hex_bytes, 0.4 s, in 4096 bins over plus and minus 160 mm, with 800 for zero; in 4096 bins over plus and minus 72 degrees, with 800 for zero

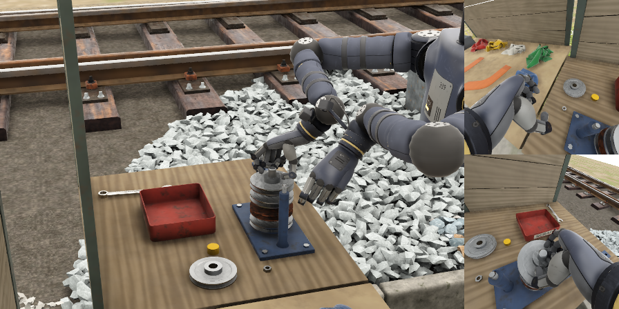R 94 778 1526, -22 90 -38, -86 0 50, 31, tips 16 15 107, 16 79 108, 6 44 74, -10 40 66, -22 39 59. L 161 726 1325, -38 90 22, 50 0 86, 29, tips 16 -16 107, 16 -77 108, 6 -43 74, -10 -40 66, -21 -39 59. Base. Camera 929, 0 42 91, 100 1 0

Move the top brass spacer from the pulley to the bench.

7D37FD862800800800AEE800800800800800800800800800800800800800800800800800800800800800B31800800800800800800800800800800800800800800800800800800
